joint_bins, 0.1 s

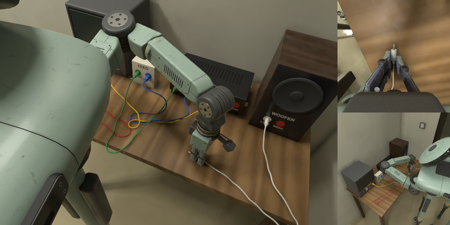R joints 4 103 87 126 78 84 -15, 373 -357 797, 0 0 -100, 91 -41 0, 11. Torso joints 568. Base. Camera -38 -296 1447, 66 8 -75, 19 -98 6

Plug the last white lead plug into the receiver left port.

128 129 126 128 126 129 128 1 128 128 128 128
